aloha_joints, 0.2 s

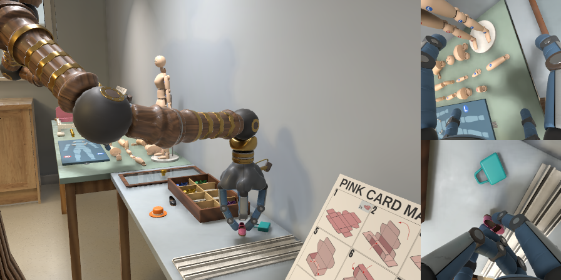R joints 59 57 -95 87 57 -84 141, 679 -357 46, 0 0 -100, -33 -94 0, 0, tips 0 35 115, 16 0 182, 0 -7 139, -16 0 182. L joints 107 69 -129 144 8 -81 165, 447 466 180, 52 35 -78, 45 -89 -10, 195, tips 0 110 179, 110 0 179, 0 -110 179, -110 0 179. Torso joints 460. Base. Camera 278 -1301 500, 30 93 -21, 95 -31 0
[1.869, 1.205, -2.255, 2.516, 0.136, -1.418, 2.881, 1.00, 0.000, 0.110, 0.179, 0.110, 0.000, 0.179, 0.000, -0.110, 0.179, -0.110, 0.000, 0.179, 1.028, 0.999, -1.658, 1.523, 0.996, -1.469, 2.461, 0.00, 0.000, 0.035, 0.115, 0.016, 0.000, 0.182, 0.000, -0.007, 0.139, -0.016, 0.000, 0.182, 0.460, 0.000, 0.000, 0.000]

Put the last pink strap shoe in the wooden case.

[1.869, 1.204, -2.258, 2.514, 0.133, -1.416, 2.881, 1.00, 0.000, 0.110, 0.179, 0.110, 0.000, 0.179, 0.000, -0.110, 0.179, -0.110, 0.000, 0.179, 1.018, 0.956, -1.645, 1.525, 0.954, -1.483, 2.636, 0.00, 0.000, 0.034, 0.121, 0.006, 0.000, 0.178, 0.000, -0.016, 0.128, -0.007, 0.000, 0.177, 0.461, 0.000, 0.000, 0.000]
